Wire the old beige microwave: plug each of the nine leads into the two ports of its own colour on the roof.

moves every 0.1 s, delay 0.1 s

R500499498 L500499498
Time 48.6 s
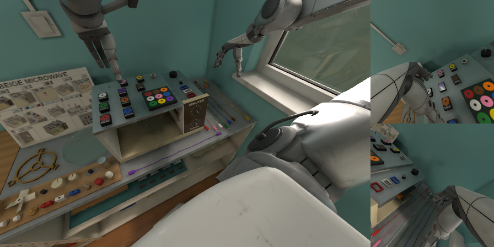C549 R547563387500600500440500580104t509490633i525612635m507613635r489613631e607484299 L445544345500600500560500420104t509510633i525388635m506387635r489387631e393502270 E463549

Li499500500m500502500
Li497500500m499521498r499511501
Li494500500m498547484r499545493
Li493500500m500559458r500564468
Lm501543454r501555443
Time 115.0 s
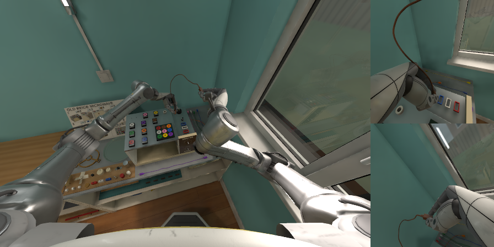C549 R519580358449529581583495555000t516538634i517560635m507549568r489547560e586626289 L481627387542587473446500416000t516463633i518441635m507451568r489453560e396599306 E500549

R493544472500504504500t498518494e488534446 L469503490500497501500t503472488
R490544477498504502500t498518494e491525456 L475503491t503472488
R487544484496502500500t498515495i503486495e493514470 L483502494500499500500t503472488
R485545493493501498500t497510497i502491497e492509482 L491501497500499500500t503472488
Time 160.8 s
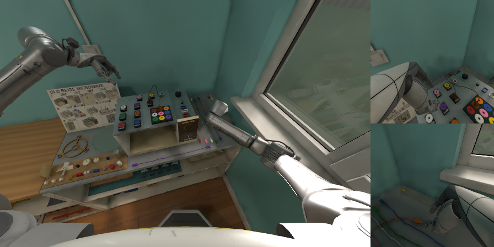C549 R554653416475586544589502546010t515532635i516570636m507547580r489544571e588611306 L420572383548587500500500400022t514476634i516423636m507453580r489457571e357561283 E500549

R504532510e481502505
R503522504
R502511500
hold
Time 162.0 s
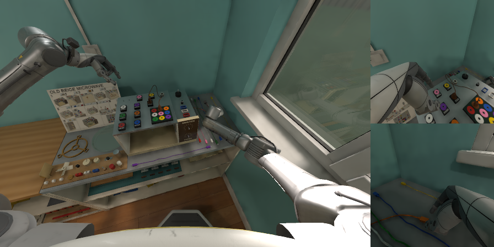C549 R553671424477587544589500546010t515532635i516570636m507547580r489544571e576611309 L420573383549587500500500400022t514476634i516423636m507453580r489457571e357561283 E500549

R499509502501501500500
R499507501
R500505500
R501503500
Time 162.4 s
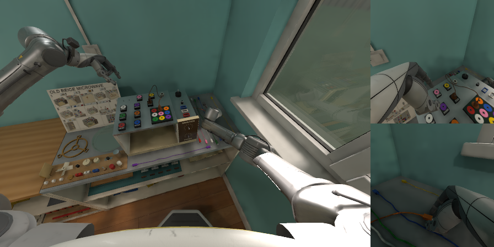C549 R552675426478586545589500545010t515532635i516570636m507547580r489544571e571611310 L420572383549587500500500400022t514476634i516423636m507453580r489457571e357561283 E500549

hold
hold
hold
Rt501505500i500496500
Rt501506500i500495500
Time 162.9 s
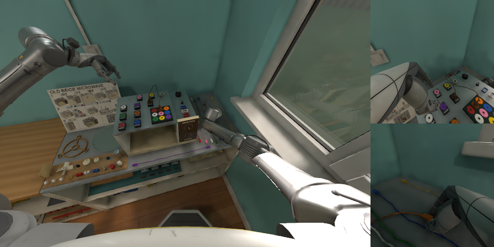C549 R553675426477586545589500545010t515532635i516569636m507547580r489544571e571611311 L420573384549587500500500400022t514476634i516423636m507453580r489456571e358561283 E500549

Rt501507500i500494500
Rt501507500i501494500
Rt501504499i501497499
Rt501510497i501491497m500500498r500500499
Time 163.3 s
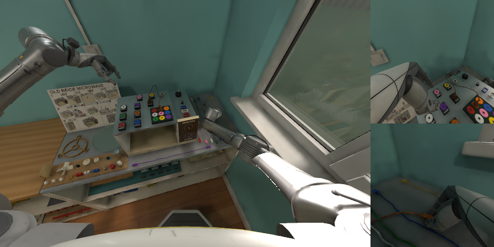C549 R552675426477586545589500545002t516537635i517563636m507547580r489544571e571611311 L420573384549587500500500400022t514476634i516423636m507453580r489457571e358561283 E500549

Rt502516495i502486495m500500496r500500497
Rt502519493i503483494
Rt502519493i503484494m500500497r500500497
Rt502518494m500500497r500500497
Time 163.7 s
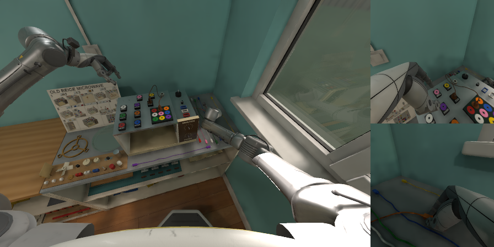C549 R553675426477586545589500545000t517539634i518561635m507547576r489544568e571611310 L420572384549587500500500400022t514476634i516423636m507453580r489456571e358561283 E500549

Rt501517494m500500497r500500497
Rt501517494m500500497r500500497
Rt502517494m500500497r500501497
Rt502518494m500500497r500501497
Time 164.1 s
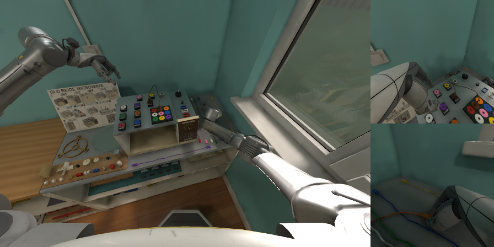C549 R553675426478586545589500545000t517539634i518561635m507547573r489544564e571611310 L420572384549587500500500400022t514476634i516423636m507453580r489457571e358561283 E500549

Rt502518494m500500497r500501497
Rt502517494m500500497
Rt502517494m500501497r500501498
R500498499t502517494
R500493500t502517494r500502499
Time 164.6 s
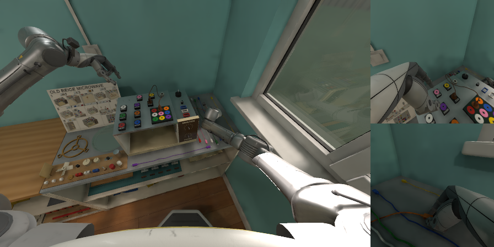C549 R553675426478586545589500545000t517539634i518561635m507548569r489545561e571611310 L420572384549587500500500400022t514476634i516423636m507453580r489457571e358561283 E500549

R499484503t502515495i502486495
R498475504t501510497i501491497m500500499
R496467503502499501500t501508498i500493498e510491505
R495463499504498502500m500500501r500499501e518494501
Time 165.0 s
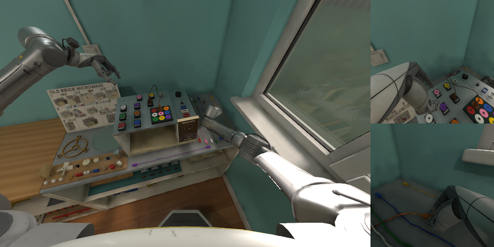C549 R551668427477586545589500545000t517539634i518562635m507548568r489547560e574609311 L420573383549587500500500400022t514476634i516423636m507453580r489457571e357561283 E500549

R493461495506497503500t501509497i501491497m500500501e520498497
R492460492507497504500t502511497i502489496e520501494
R491457491508497505500t502512496i502487495m500500499e519501494
R490457491509497505500t502514496i503486495r500501499e516500494
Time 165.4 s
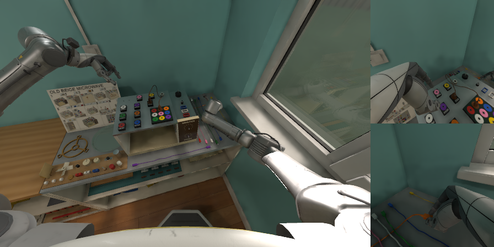C549 R548651426472581552587500548000t517538634i517562635m507548568r489546561e584609309 L420572383549587500500500400022t514476634i516423636m507453580r489456571e357561283 E500549

R489458491509497505500t502516494i503485494e514499495
R490458491509496505500t502518494i503484494
R490459490508496505500t502518494
R490458491508497505500t502517494
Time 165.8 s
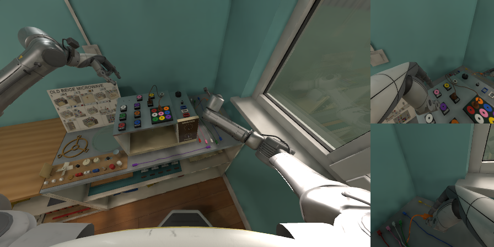C549 R543633423464571560585499553000t517539634i518562635m507548568r489547560e590609306 L420573383549587500500500400022t514476634i516423636m507453580r489456571e357561283 E500549

R490458491509497505500t502517494i502483493e508496500
R492458492509496505500
R494457492508496504500
R496457493507497504500e506494503
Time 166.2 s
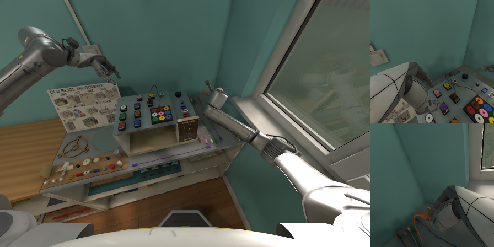C549 R538614420456561566582498557000t517539634i518561635m507548567r489547560e594608306 L420573383549587500500500400022t514476634i516423636m507453580r489457571e357561283 E500549

R497456493508497504500t502514495i502486495e507492504
R498456493508497504500t502509497i501491497e507491503
R498456493507497504500t502507498i501493498e505491504
R499456494507497504500m500500501r500499501e504491505
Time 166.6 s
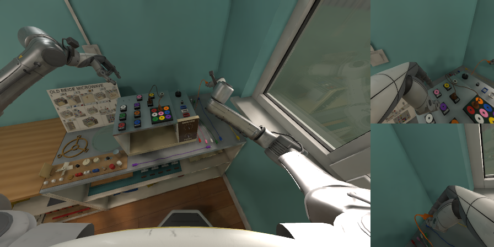C549 R536596417450551570580496560000t517538634i517562635m507548567r489547560e597604307 L420573384549587500500500400022t514476634i516423636m507453580r489457571e357561283 E500549

R499457494507497504500e504491505
R498456493508497504500e503490506
R498457493507497504500e503490506
R499458493507497504500e502489507
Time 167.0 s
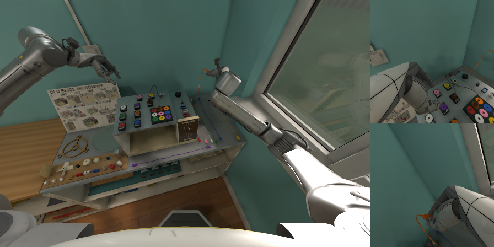C549 R535577415445541573578494563001t517538634i518562636m507548568r489546561e599600309 L420573384549587500500500400022t514476634i516423636m507453580r489457571e357561283 E500549

R499461494506498503500e501489507
R499466495504499503500e499489508
R499470496503499502500e499489508
R500471496503499501500
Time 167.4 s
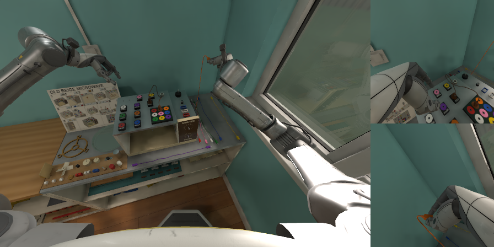C549 R534561413441533574577493564001t517538634i518562636m507548568r489546561e599595312 L420573384549587500500500400022t514476634i516423636m507453580r489456571e357561283 E500549

R500472496502499501500
R500473496502499501500
R500474496502499501500e499487508
R500473496502499501500e499486508
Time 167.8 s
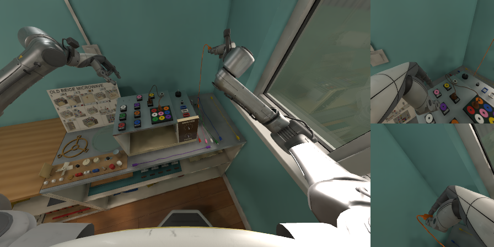C549 R533549412440530574576492565001t517538634i518562636m507548568r489546561e599590315 L420572383549587500500500400022t514476634i516423636m507453580r489457571e357561283 E500549

R500472496502499501500e498486508
R499474495502500501500e497486508
R500478496502500501500
R500484497
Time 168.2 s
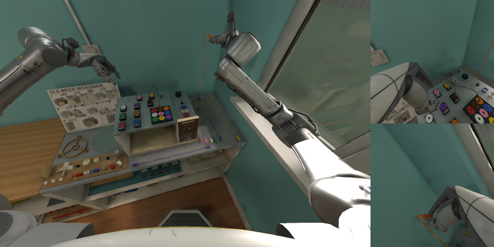C549 R532539411439527574575491565001t517538634i518562636m507548568r489546561e599585318 L420573383549587500500500400022t514476634i516423636m507453580r489457571e357561283 E500549

R501491498
hold
hold
hold
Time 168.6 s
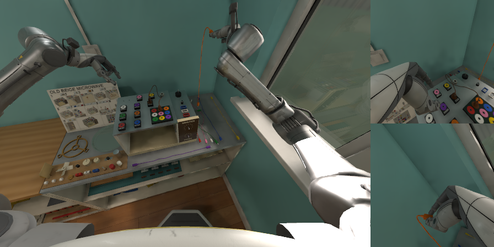C549 R532535410438527574575491566001t517538634i518562636m507548568r489546561e598584319 L420573383549587500500500400022t514476634i516423636m507453580r489457571e357561283 E500549

hold
hold
hold
hold
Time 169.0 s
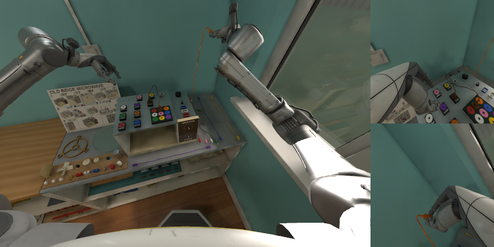C549 R532535410438527574575491566001t517538634i518562636m507548568r489546561e598584319 L420573383549587500500500400022t514476634i516423636m507453580r489457571e357561283 E500549

hold
hold
hold
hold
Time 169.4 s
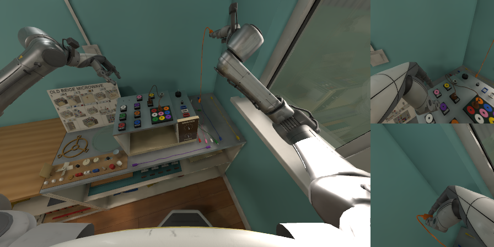C549 R532535410438527574575491566001t517538634i518562636m507548568r489546561e598584319 L420573383549587500500500400022t514476634i516423636m507453580r489457571e357561283 E500549

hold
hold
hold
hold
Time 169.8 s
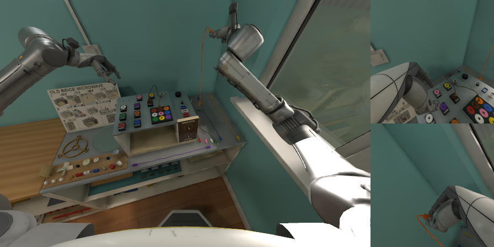C549 R532536410438527574575491566001t517538634i518562636m507548568r489546561e598584319 L420573383549587500500500400022t514476634i516423636m507453580r489456571e357561283 E500549

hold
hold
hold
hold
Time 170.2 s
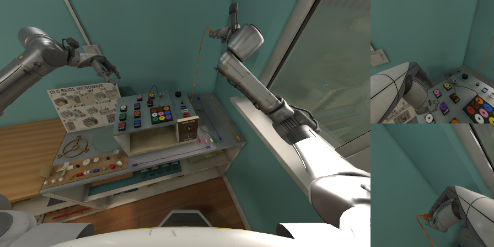C549 R532535410438527574575491566001t517538634i518562636m507548568r489546561e598584319 L420573383549587500500500400022t514476634i516423636m507453580r489457571e357561283 E500549

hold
Rt503508498i501491497
Rt503508498
Rt503508498
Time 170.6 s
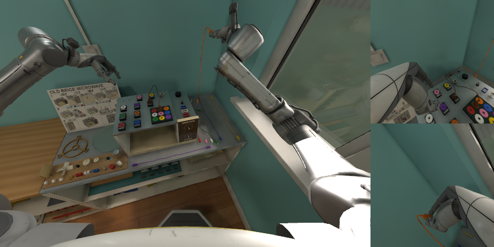C549 R532535410438527574575491566001t516538634i517562636m507548568r489546561e598584319 L420573383549587500500500400022t514476634i516423636m507453580r489457571e357561283 E500549

Rt503508498i501492497
Rt503508498
Rt503508498
Rt503508498
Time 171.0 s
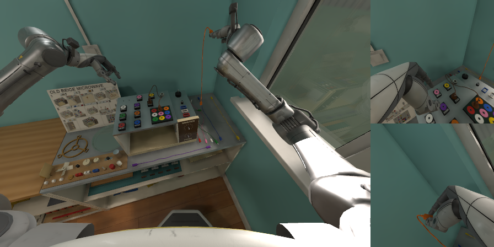C549 R532535410438527574575491566001t516538635i517562635m507548568r489546561e598584319 L420573383549587500500500400022t514476634i516423636m507453580r489457571e357561283 E500549

Rt503508498
Rt503508498
Rt503508498
Rt503508498
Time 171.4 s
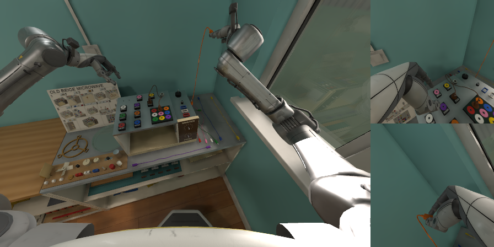C549 R532535410438527574575491566001t516538635i517562635m507548568r489546561e598584319 L420573383549587500500500400022t514476634i516423636m507453580r489457571e357561283 E500549

Rt503508498e500500499 Le502499503
Rt503508498e500499497 Le502498502
Rt503508498e500498496 Le502496501
Rt503508498e501497495 L501500498e502496501
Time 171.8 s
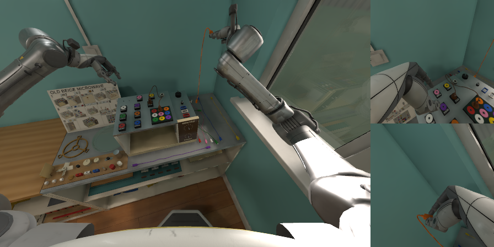C549 R532537410438527574575491565001t516538635i517562635m507548568r489546561e598585318 L420575383549587500500500400022t514476634i516423636m507453580r489456571e357561282 E500549

Rt503508498e501497495 Le502495501
Rt503508498e501496494 Le502493501
Rt503508498e501495493 Le502492500
Rt503508498e501494492 Le502491500
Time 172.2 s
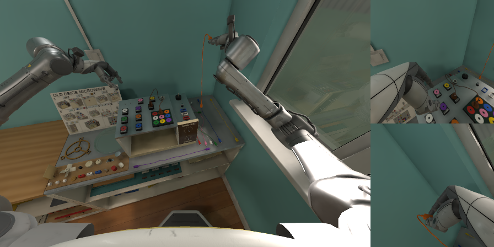C549 R532544410438527574575491566001t516538635i517562635m507548568r489546561e599589316 L420581383549587500500500400022t514476634i516423636m507453580r489457571e357564281 E500549

Rt503508498e501494492 Le502491500
R501500498500500501500t503508498e500494492 Le503491500
Rt503508498e500493491 Le503492500
R501500499t503508498e500492491 Le503491500
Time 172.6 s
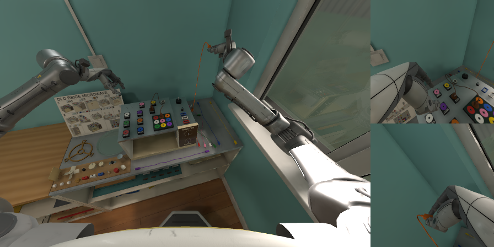C549 R532552410438526574575492566001t516538635i517562635m507548568r489546561e599594312 L420589383549587500500500400022t514476634i516423636m507453580r489457571e357568279 E500549

Rt503508498e500492491 Le503490500
Rt503508498e499492492 Le503491500
Rt503508498e499492492 Le504491501
Rt503508498e499491492 Le504492501
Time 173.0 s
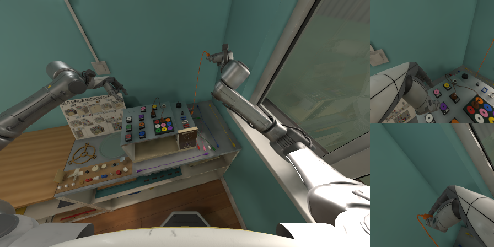C549 R532561410438526574575492566001t516538635i517562635m507548568r489546561e599600308 L420598383549587500500500400022t514476634i516423636m507453580r489457571e358573278 E500549

Rt503508498e499490492 Le504491501
Rt503508498e499491493 Le504492501
Rt503508498e499493494 Le504493501
R501498498t503508498e498494495 Le504495502
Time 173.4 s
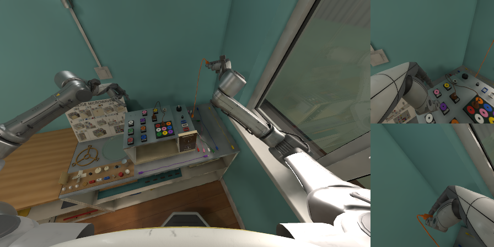C549 R532570410438526574575492566001t516538635i517562635m507548568r489546561e599604305 L420607383549587500500500400022t514476634i516423636m507453580r489457571e359577277 E500549

Rt503508498e498495497 L502498499
Rt503508498
R502499499t503508498e499497499 Le502498503
Rt503508498
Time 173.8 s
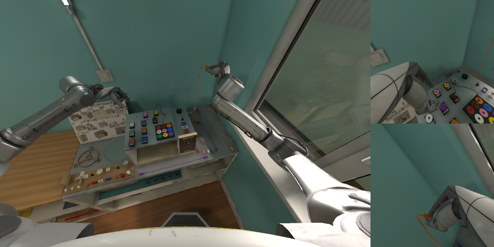C549 R532573410438526574575492566001t516538635i517562635m507548568r489546561e599606304 L420610383549587500500500400022t514476634i516423636m507453580r489457571e359579277 E500549

Rt503508498
Rt503508498
Rt503508498
Rt503508498
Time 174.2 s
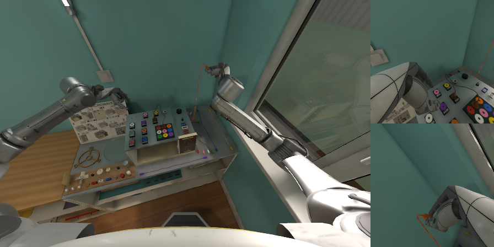C549 R532574410438526574575492566001t516538635i517562635m507548568r489546561e599607303 L420611383549587500500500400022t514476634i516423636m507453580r489457571e359580277 E500549

Rt503508498
Rt503508498
Rt503508498 L501498498
Rt503508498
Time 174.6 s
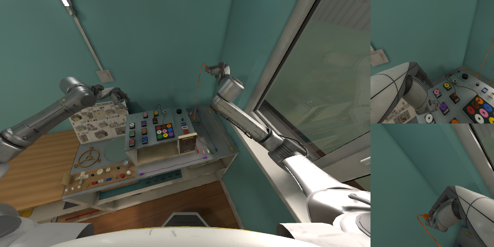C549 R532574410438526574575492566001t516538635i517562635m507548568r489546561e599607303 L420611383549587500500500400022t514476634i516423636m507453580r489457571e359580276 E500549

Rt503508498
Rt503508498
Rt503508498
Rt503508498
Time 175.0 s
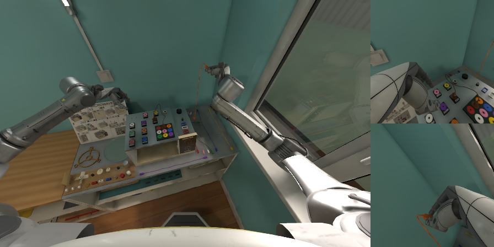C549 R532574410438526574575492566001t516538635i517562635m507548568r489546561e599607304 L420611383549587500500500400022t514476634i516423636m507453580r489457571e359580276 E500549

Rt503508498
Rt503508498
Rt503508498
Rt503508498
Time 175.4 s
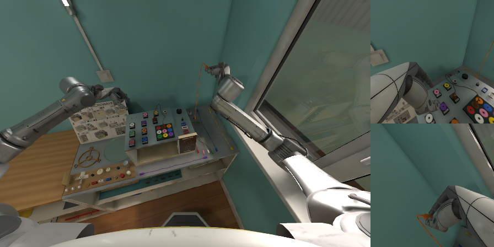C549 R532574410438526574575492566001t516538635i517562635m507548568r489546561e599607303 L420611383549587500500500400022t514476634i516423636m507453580r489457571e359580276 E500549

Rt503508498
Rt503508498
Rt503508498
R501498498t503508498
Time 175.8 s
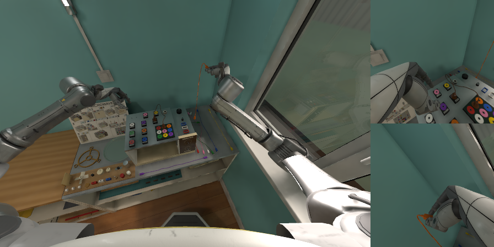C549 R532574410438526574575492566001t516538635i517562635m507548568r489546561e599607303 L420611383549587500500500400022t514476634i516423636m507453580r489457571e359580276 E500549

R500495496t503508498 L505499500500501500500
R500491493500500499500t503508498 L510500501500502500500
R499484489500500498500t503508498 L516502503500503500500
R498478485499499497500t503508498 L522503504500503500500
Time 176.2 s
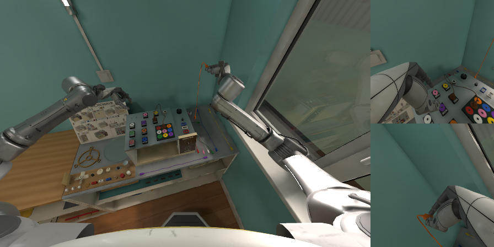C549 R532570408439527574575491566001t516538635i517562635m507548568r489546561e600606304 L423612384549587499498500400022t514476634i516423636m507453580r489457571e361581279 E500549

R497474483499499497500t503508498e503485511 L526504505500504500500
R496472482499500497500t503509497i501491497e502483512 L526504505500505500500
R496473482499500497500t503508498i501492498e500483512 L526504505500505500500
R496473481499500497500t503509497i501491497e499483512 L527503505500504500500
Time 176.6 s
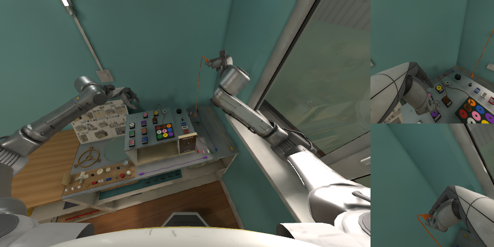C549 R529559401439531573574488566001t516538634i517562635m507548568r489546561e600599309 L434614387549587495491499400022t514476634i516423636m507453580r489456571e366584285 E500549

R496473481499500497500t503508498i501492497 L527503506501504500500
R496472482499499497500t503509498i502491497 L527504506501504500500
R496473482498499497500t503508498i501492497 L526504506501504500500
R497473482498500497500t503508498e496479514 L526504505500505501500
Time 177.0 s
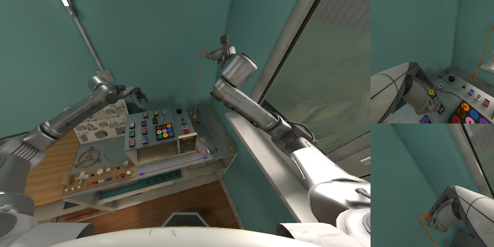C549 R528548394441535572573486567001t516538635i517562635m507548568r489546561e599593314 L445616390548587492485500401022t514476634i516423636m507453580r489457571e372587292 E500549

R496473482499500497500t503509497i501491497e497479513 L526503505500505500500
R496475483499499497500t503508498i501492498e497480512 L527504505500504500500
R498481487499499497500t503508498 L526504505501504500500
R499487491t502507498 L526504505501504500500
